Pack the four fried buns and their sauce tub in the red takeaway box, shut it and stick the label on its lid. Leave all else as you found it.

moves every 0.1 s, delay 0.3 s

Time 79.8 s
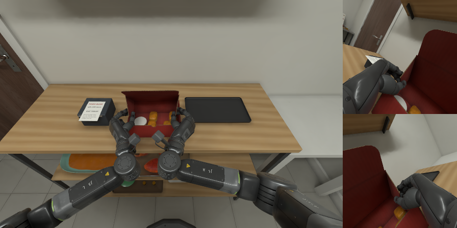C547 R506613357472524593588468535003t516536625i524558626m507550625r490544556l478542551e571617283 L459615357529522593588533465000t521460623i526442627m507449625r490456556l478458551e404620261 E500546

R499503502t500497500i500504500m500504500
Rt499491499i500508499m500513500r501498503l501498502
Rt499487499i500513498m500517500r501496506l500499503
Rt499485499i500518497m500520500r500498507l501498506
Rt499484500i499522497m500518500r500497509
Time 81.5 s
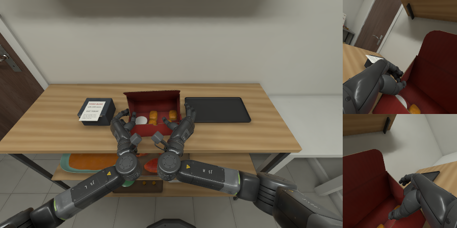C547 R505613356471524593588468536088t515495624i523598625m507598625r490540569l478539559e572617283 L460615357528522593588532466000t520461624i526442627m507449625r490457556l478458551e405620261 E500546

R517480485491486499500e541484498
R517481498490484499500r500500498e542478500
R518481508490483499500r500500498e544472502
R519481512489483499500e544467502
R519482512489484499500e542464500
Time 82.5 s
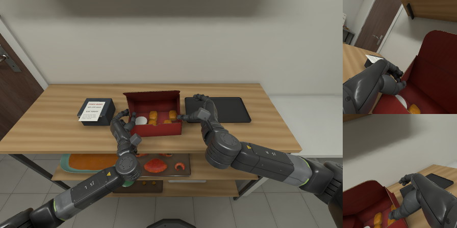C547 R517598352435548559559483579088t515495624i523598625m507599625r490540566l478539559e609593281 L459615357528522593588532466001t520461624i526442627m507449625r490457556l478458551e404620261 E500546

R503481516488484499500
R499480517488484499500
R496480517488483499500
R494481516489483500500
R492481516489484500500
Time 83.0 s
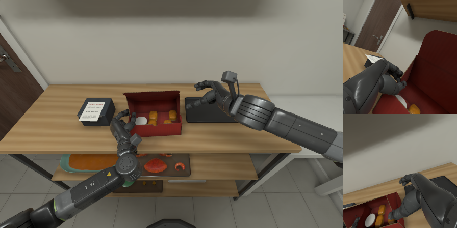C547 R520588357423557528534499594088t515495624i523598625m507599625r490540566l478539559e616575284 L459615357528522593588532466001t520461624i526442627m507449625r490457556l478458551e404620261 E500546

R489483515489484500500
R476487512491486500500e477485526
R460492510493489500500
R460500499499493499500
R475509487506497499500
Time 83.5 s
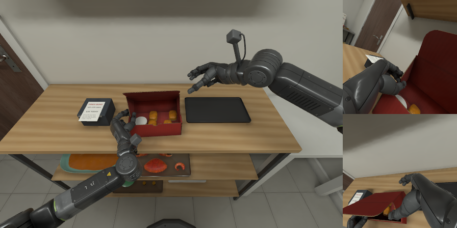C547 R516579364420560495507517598088t515495624i523598625m507599625r490540566l478539559e611565294 L459615357528522593588532466001t520461624i526442627m507449625r490457556l478458551e404620260 E500546

R491516480
R499522481501500501500
R501527486498500501500
R500530490t499499500
R500530496501500500500
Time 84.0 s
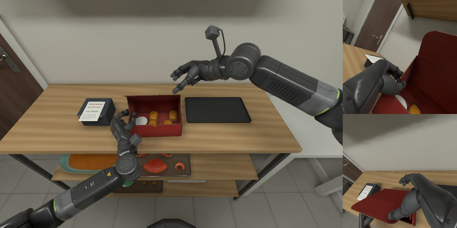C547 R503582360421561490499515599088t516496625i523598625m507599625r490540566l478539559e606567297 L460615357529522593588532465000t519461624i525442627m507449625r490457556l478458551e404620260 E500546

R500530500504500500500t498499499e501512495
R500526505505500500500t497500499
R500522507504500500500 Lt499488496i497513496
R500514506503500500500t496500500
hold
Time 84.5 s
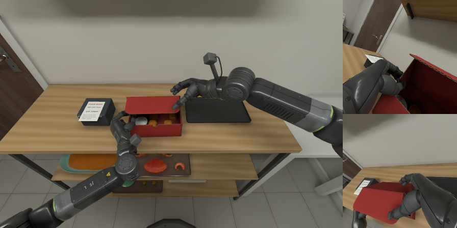C547 R503596356421560490498514599088t517495624i523598625m507599625r490540566l478539559e608574294 L460615357529522593588532465000t519461624i525442627m507449625r490457556l478458551e404620260 E500546

Rt496500500
Rt496501500m498499501
Rm498498501
L501508501t500492497i498508497m499504498
L501504501t500498500i500502500m500501500
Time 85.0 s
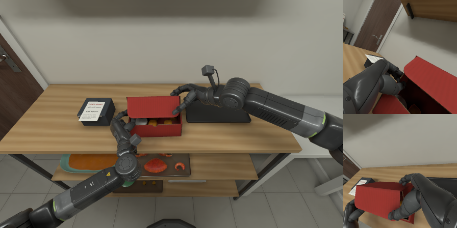C547 R503600358421561492498510599090t515494624i523598625m507599625r490540566l478539559e607576293 L460615357529522593588532465001t519462624i525442627m507449625r490457556l478458551e404620260 E500546

Rt497502501 L501501501t500501500i500499500m500499500e498498503
L501499501t500501500i500499500m500499500e498498504
L501496499t500501499i500498499m500498499e498498502
L499494490t500501500i500497500m500497500e496499496
Rt498503500m498498501 L495492479499499501500t499506500i500491499m500490500r500501502l500501501e492498489
Rt499503500 L488491468t498511500i500488498m499486500r500500504l501503503e484495482
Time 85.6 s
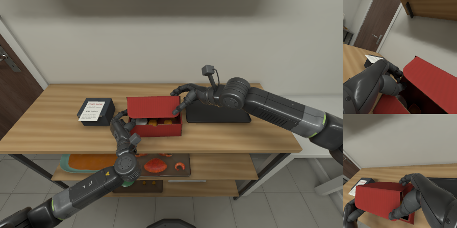C547 R503600358421561492498510599089t514494625i523598625m507599625r490540566l478539559e607576293 L460615356529524593588532464006t519465624i525441627m507447625r490457556l478458551e403619260 E500546

Rt500503500m498498500 L484490467500499501500t497509500i498492498m499489500r500501504l501502505e480493480
Rt501503500 L488494479500499501500t497503500i498499499r500501503e486495487
Lt498500500i499503500r500503504l500500502
Rm499498500 Lr500502504l500500502
Rt501503500
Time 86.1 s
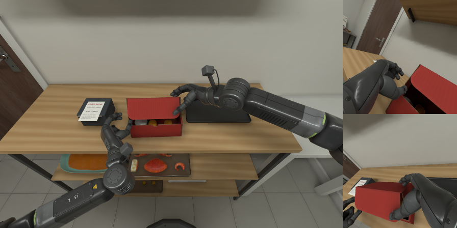C547 R503601358421561492498510599089t513495624i523598625m506598626r490540566l478539559e607576293 L455611344528525593588533465028t516474624i524429625m507433625r490458561l478460555e396617254 E500546

Li500501500r500500502l500500502
Lr500500502
Rm500499500 Ll501500502
Rt501503501 L499500500
hold
hold
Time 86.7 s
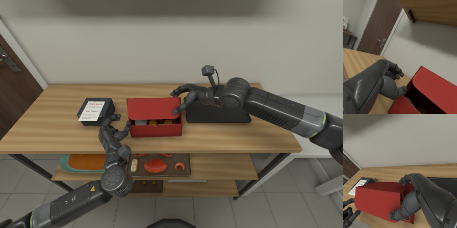C547 R503601358421561492498510599088t515495624i523598625m506598625r490540566l478539559e607576293 L455611344528525593588533465026t515474624i524433625m507433625r490460566l479460559e396617253 E500546

Rt500503501 L500500499
hold
Rt500504501i500497501
R500501500501500500500t500502500i500491500 L489498494500500502500
R499502501503499500500t500501500i500487500m500499500 L474497486500501505500
R499502501504499500500t500507501i500499500m500497500 L467497484500502510500
R498501501504499500500t499517502i500500501m500493500r500500497l500500498 L473498489500502516500
R499501501504500500500t499525501i500496501m500489500l501500497 L479500495500503520500e475473495
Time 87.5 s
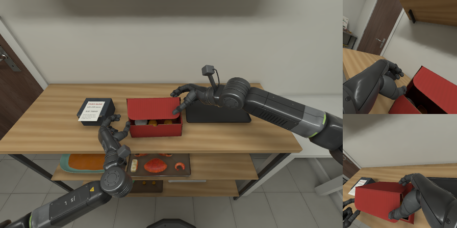C547 R503601358421561492498510600084t516495624i523591625m506598625r490540566l478539559e607576293 L452611342527526593587535465026t515474624i524433625m507433625r490460566l479460559e391614250 E500546

R500501501504500500500t500520501m500489500r500500497 L481501499500503521500
R500501501504500501500t501514499i500493500m500486499r500500497l501501498 L480501500500503521500
R500501500504500501500t501510498i500493499m499484498r500500497l501501498 L480501499500503520500
R500501500504500500500t500510498i500493499m499484498r500500497l500500498 L481501498500503520500
R500501500503500500500t500512497i500490498m499486499r500500497l500500498 L481501498501503521500
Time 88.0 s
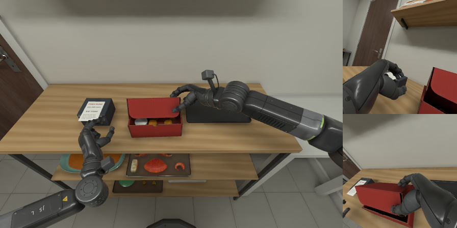C547 R503602359421561496497502600060t515514626i523584626m507592625r490540563l479539556e608578292 L439611338523533592571558461026t515474624i524433625m507433625r490460566l479460559e378601246 E500546

R500501501503500500500t500507498i500493499m499490500l500500498 L481501498501503521500
R500501501503500500500t499503499i500497500m500492500r500501498l500501498 L480501498500503521500
R500502501503500500500t499500500i500501501m500494500l500501498 L480501498500503521500
R500502501503500501500t499499500i500503500m500496500r500502499l500501499 L481501499500503521500
R501502501504500501500m500498500r500502500l500500501 L481501500500503520500
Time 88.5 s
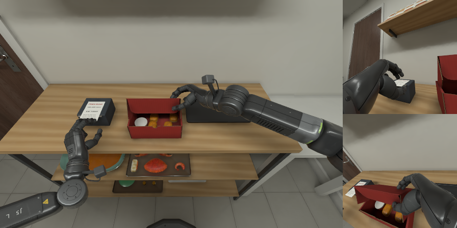C547 R503602360421561501497495600041t516520624i523572624m506581625r490540559l479540553e608580291 L429612338515539591544580459026t515474624i524433625m507433625r490460566l479460559e370588243 E500546

R501503500505500500500t498500500i500502500r500501502l501499502 L482502500500503520500
R501504500506500500500r500500503l501499503 L483505504500502519500
R501505499507500500500t498500500r500499503l501499503 L486509509500502515500
R501506498509500501500i500501500r500499503 L491513515500501509500
R501508496511500501500m499500500l500500502 L497515517500501504500
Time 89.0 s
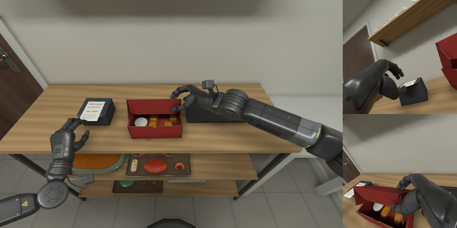C547 R503603360421561505497488599046t516516624i523575625m507579625r490542559l479540553e608583289 L419613338505542591511590458026t515474624i524433625m507433625r490460566l479460559e366577241 E500546

R501511495513500501500r500500502l500500502 L500511514
R501513494515500501500 L501504507
R501513494515500500500m500499500
R502512495513500500500t499501500r500500501
R501509498508500500500
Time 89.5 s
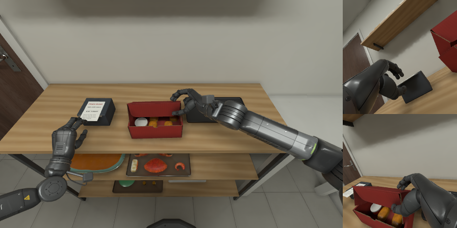C547 R503607358420558518497468595049t516515624i523576625m506580625r490541563l479540557e607594282 L415619344501542591500591458026t515474624i524433625m507433625r490460566l479460559e367581243 E500546

R501505500504500501500l500500501
hold
hold
hold
hold
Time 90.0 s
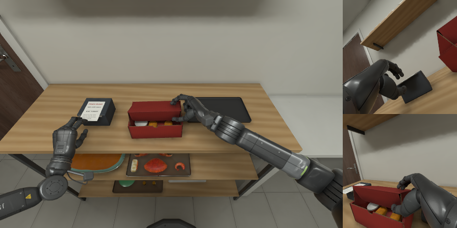C547 R503610357420555525497455589049t516514624i523576625m507580625r490541564l479540558e605602277 L415619344501542591500591458026t515474624i524433625m507433625r490460566l479460559e367581243 E500546

hold
L502499501
hold
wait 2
R501500498493500500500t499501500m500499500 L500500502
R501499496486500499500t500501500m500499500 L500500503
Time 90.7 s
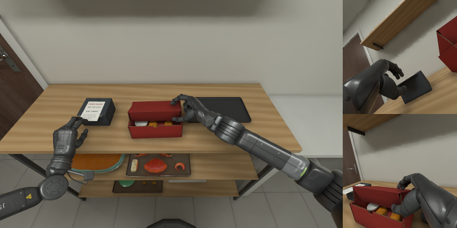C547 R503610357420555525497455589049t516514624i523576625m507580625r490541564l479540558e605602277 L415619344501542591500591458026t515474624i524433625m507433625r490460566l479460559e367581243 E500546

R501498497482500499500t501499500i500501500m500499500e510469519 L501499505
R501499499482500499500t501499500i500502500m500499500 L501499505
R501499500482499499500t501498500i500503500m499499500 L501499505e501500505
R500499501482499499500t501499500i500503500m499500500 L500499505500500501500
R500500502482500499500t501496500i500507500m498503500 L500499506
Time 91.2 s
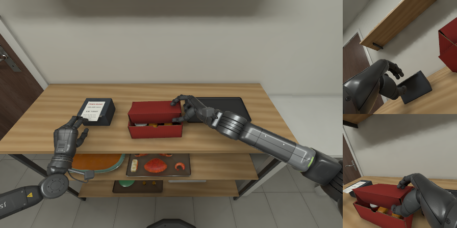C547 R504610355420559512497477597056t515510624i523578625m508585626r490541564l479540558e608593282 L415619346501542591500591458026t515474624i524433625m507433625r490460566l479460559e367582244 E500546

R500502502482500499500i500507500r500500501l500500501 L501500506
R500503503482500499500 L501499506
R500504504483500499500m497501500r500499501l500499501 L501499506
R500506504485500499500t501504500r500499501 L501500506
R501506503488500499500t500503500m499500500 L501500506
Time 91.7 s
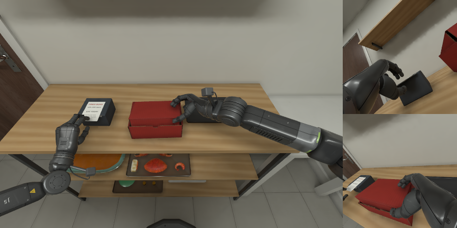C547 R503610356421561495497504600069t515503624i523586625m508588625r490541565l479540559e608581290 L415619349501542591499591458026t515474624i524433625m507433625r490460566l479460559e368583246 E500546

R501504502493500500500 L501499506
R501500500497500500500t499501500 L501498505
R502494499 L501499505
R503487499e503491502 L501499505
R503482500 L501499504
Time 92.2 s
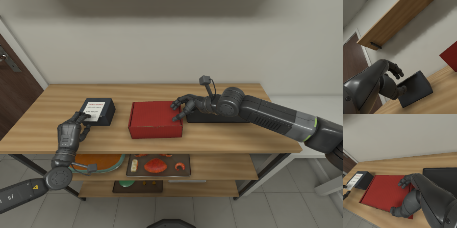C547 R503612356421560485497521598064t515507624i523586625m507586625r490540566l478539560e607578293 L416620351501542591499591458026t515474624i524433625m507433625r490460566l479460559e369584246 E500546

R503482500m500499500 L501499503
R502487500
hold
hold
hold
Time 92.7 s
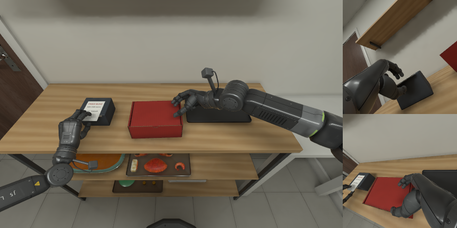C547 R504605356421560485497521598064t515507624i523586625m506587625r490540566l478539560e608574293 L416619353501542591499591458026t515474624i524433625m507433625r490460566l479460559e369585247 E500546

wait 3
L500498499
hold
hold
L501499499
hold
R500499500t500506500i500494500m501495500 Lt500496500i500505500m500504500
R500499502501501499500
R499499505502501498500t500505500i500495500m500495500 Lt500496500i500505500m500504500
R499499507503502498500t500504500i500495500m500495500 Lt500496500i500505500m500505500
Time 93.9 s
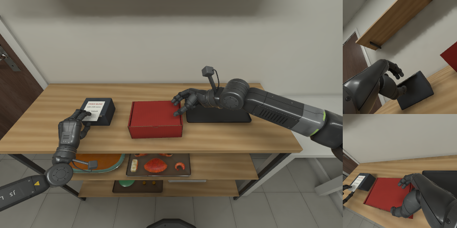C547 R504605356421560485497521598064t515507624i523586625m506586625r490540566l478539560e608574293 L416619353501542591499591458026t515474624i524433625m507433625r490460566l479460559e369585247 E500546

R499499508503502498500t500504500i500495500m500495500 Li500505500
R499499508503503498500t500504500i500495500m500495500 L501499500t500496500i500505500m500505500
R498499508504503498500t500504500i500496500m500495500 Lt500496500i500505500m500505500
R498499508504503498500t500504500i500496500m500495500 Lt500496500i500505500m500505500
R499499509503502498500t500504500i500496500m500495500 Lt500496500i500506500m500505500
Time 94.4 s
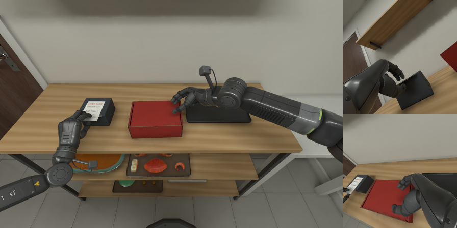C547 R504605359423563489500517598046t515516624i523576625m506577625r490540566l478539560e606574295 L416619353501542591499591458012t515467624i524442625m507440625r490460566l479460559e369585247 E500546

R499499509503502498500t500504500i500496500m500495500 Lt500496500i500503500m500505500
R498499508503502498500t500504500i500496500m500495500 Lt499496500i499500499
R498499508504503498500t500504500i500496500m500495500 Lt500495498i499504498m499502498r500500499
R499499508504503498500t500504500i500496500m500495500 L501496500t501487495i498509497m499505496r500500497l500500498
R499499508503503498500t500504500i500496500m500495500 L501491501t502481492i497512496m499509495
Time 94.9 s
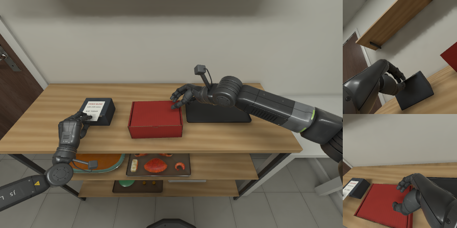C547 R503605364425566496505512599033t515521624i523570625m506569625r490540566l478539560e603575297 L416619353501542591499591458001t515463625i524447626m507447626r490460566l479460559e369585247 E500546

R498499508503502498500t500504500i500496500m500495500 L501483501t502481492i497512495m499509495r500500497l501500497
R498499508503502498500t500504500i500496500m500495500 L501475503t502481492r500500497
R499499508504503498500t500504500i500496500m500495500 L500468503r500500497l501499498
R499499508504503498500t500504500i500496500m500495500 L500462503m500508496r500500497l500500498
R499499507503502498500t500504500i500496500m500495500 L501462501r500500497l500500498
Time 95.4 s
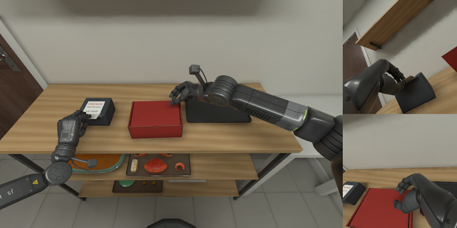C547 R501605369427569503509506599020t515527624i523564625m506561625r490540566l478539560e600576299 L416615354501542591500591458000t515459623i524449625m506448624r490460563l479460556e368582247 E500546

R499499506502502498500t500505500i500496500m500495500 L502466501l500500498
Rt500505500i500496500m500495500 L501476501r500499498l500499498
R500499501501501500500t499505500i500495500 L501487500
Rt499505500i500495500
Rt500505500i500495500 Lt502483493r500499499l500499499
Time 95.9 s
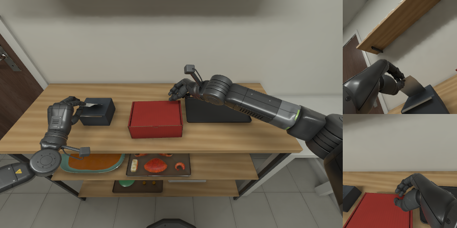C547 R501605373430571509513501599006t516534624i523557625m506553625r490540566l478539560e597577300 L416598355501543591499591457000t515459623i524450625m506448624r490460559l479460553e365574246 E500546

Rt500505500
Rt500504499i500498499m500498499 L503499499
Rt501511496i499494498m499494497r500501498l501501498 L514499499r499499499l500500499
Rt501512496r500500497 L529498499
Rt500503499i499498500m500498499l501500497 L545498499500499500500e514530519
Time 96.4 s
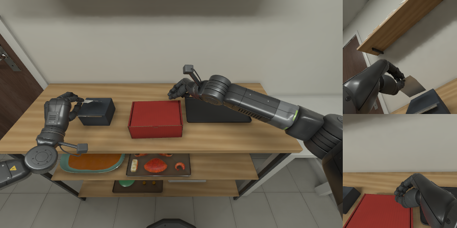C547 R500605373430571510514500599000t515540625i524551626m506551626r490540566l478539560e597577300 L416597355501542591499591458000t515459623i524450625m506448624r490459557l478458552e365573246 E500546

Rr500500497l500500498 L554498499r500498499e520537524
Rl500500498 L559497499500499500500e527542528
L560498498500499500500e532544529
Rr499501499 L560498498e538543530
Rr499501500 L560497498501499501500e542540530
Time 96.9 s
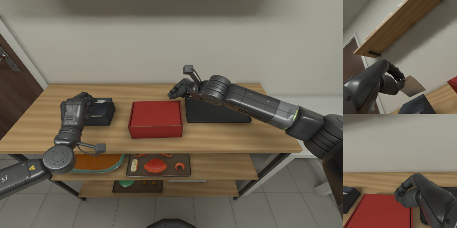C547 R501606373430571510514500599000t515541624i523550626m506550625r491540562l479539556e597577300 L434597355500542591500591458000t515459623i524450625m506448624r490457556l478458551e373589255 E500546

L559497498e547536529
L559498498500499500500e550533528
L555500499e549527524
Rl500500501 L550503499500499500500e546522520
L540507499
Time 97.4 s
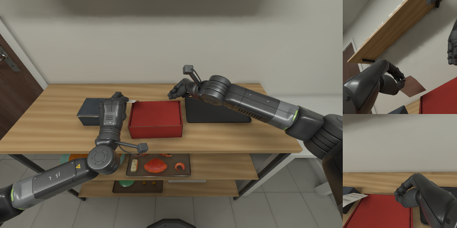C547 R500606373430571510514500599000t515541624i523550626m506550625r490541561l479540555e597577300 L463596354498542591500591458000t515459623i524450625m506448624r490457556l478458551e394608269 E500546

L531512498
L517516496
R498499499 L506518494
R488500499e492499505 L500518492497501500500
R477502498e483501509 L499517491493501499500
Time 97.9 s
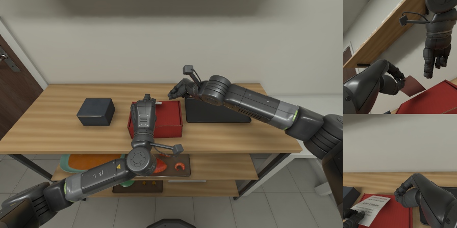C547 R500606373430571510514500599000t515541624i523550626m506550625r490541561l478540556e596577300 L484601354497542591501591458000t515459623i524450625m506448624r490457556l478458551e411617274 E500546

R464502498 L499513492491500499500
R459505498 L499510494490500500500
R467511498 L500505496493500500500
R481518498
R493519499
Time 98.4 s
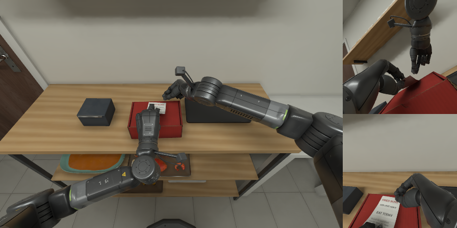C547 R490607373430571510514500599000t515541624i523550626m506550625r490541561l478540556e587579305 L484609351497550586501586450000t515459623i524450625m506448624r490457556l478458551e411619271 E500546

R499516499
R501512499e499505499 L501499499500500500500
R501514498l501500500e500504499
R502514498i500498499l501500499
R502514498 L500498500
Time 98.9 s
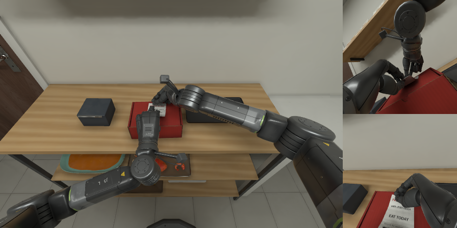C547 R483613373429570510514499599000t515541624i523550626m506549624r490541561l478540556e582584305 L484610350497554584501584446000t515459623i524450625m506448624r490457556l478458551e412619271 E500546

Rr500500499
hold
hold
R502514504 Lt501491497i498505498m500504498
R501514509t501504498m499500501l500501500 Lt499500500i500501500m500501500
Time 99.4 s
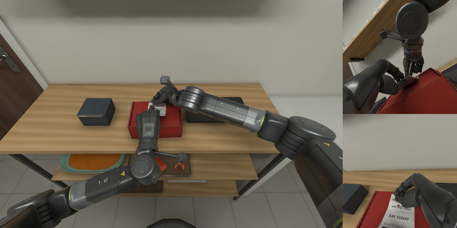C547 R483614374429570511514499599000t515541624i524550625m506548623r490541561l479540555e583583305 L484610350498554584501584446000t515459623i525449625m506448624r490457556l478458551e412619272 E500546

R502515513 Lt500501500i500499500m500499500
R503515514 L500500500t500501500i500498500m500498500
R504515511m501508506 L500500497t500502500i500498500m500497500
R505513507t500512496i498495498m501508506 L501500493i500497500m500497500e498499498
Rt501519492i497492496m500507506r500501499l500500499 L501499488t499506500i500492500m500493500r500502504l500501503e498500497
